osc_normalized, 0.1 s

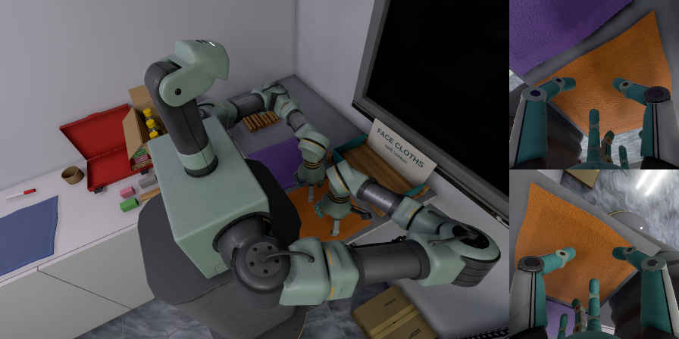R 349 -68 63, -1 0 -100, -100 3 1, 64, tips 0 -40 147, 34 20 147, -34 20 147. L 356 76 62, 0 0 -100, 100 -4 0, 63, tips 0 40 147, 34 -20 146, -34 -20 147. Base. Camera 20 -358 851, 19 61 -77, 90 -43 -12

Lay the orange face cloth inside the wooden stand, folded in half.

[0.002, 0.001, -0.076, 0.000, 0.001, -0.016, 0.10, 0.000, 0.000, 0.000, 0.000, 0.000, 0.000, 0.000, 0.000, 0.000, 0.008, -0.001, -0.075, 0.000, 0.000, 0.000, 0.11, 0.000, 0.000, 0.000, 0.000, 0.000, 0.000, 0.000, 0.000, 0.000, 0.000, 0.000, 0.000]
